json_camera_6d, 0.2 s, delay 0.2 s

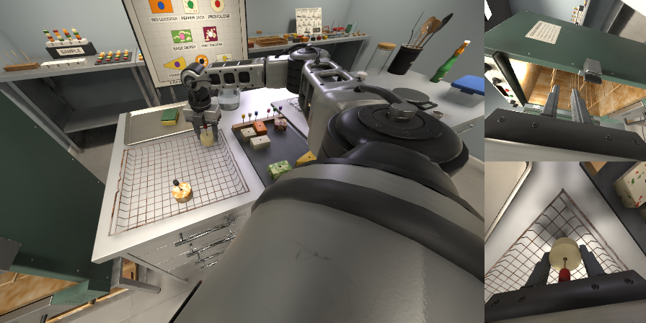R -129 -92 601, 1 67 74, 98 12 -12, 53. L -416 233 198, -80 -44 40, 0 67 74, 22. Base. Head -54 48. Camera 444, 0 -67 -74
{"right": {"position": [-0.129, -0.092, 0.601], "rotation": [0.173, -0.728, 0.663, 0.985, 0.122, -0.123], "gripper": 0.053}, "left": {"position": [-0.416, 0.233, 0.198], "rotation": [0.597, -0.595, 0.538, 0.001, 0.671, 0.741], "gripper": 0.022}, "base": [0.000, 0.000, 0.000], "head": [-0.934, 0.833]}

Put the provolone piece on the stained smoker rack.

{"right": {"position": [-0.151, -0.079, 0.631], "rotation": [0.173, -0.733, 0.658, 0.985, 0.128, -0.117], "gripper": 0.049}, "left": {"position": [-0.415, 0.233, 0.198], "rotation": [0.598, -0.595, 0.538, 0.001, 0.671, 0.742], "gripper": 0.022}, "base": [0.000, 0.000, 0.000], "head": [-0.934, 0.833]}
